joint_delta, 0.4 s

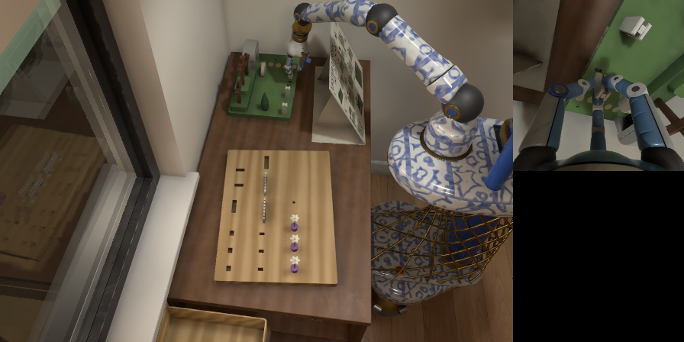R joints 39 62 1 56 5 56 -40, 577 -387 88, 14 -1 -99, 99 -2 14, 14, tips 0 -14 147, 14 6 148, -14 7 148. Torso joints 548. Base. Camera 485 1035 1299, 11 -60 -79, -99 -13 -4

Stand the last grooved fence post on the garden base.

R500502499505500489500487t500500500i483499493m516498493 B500500500
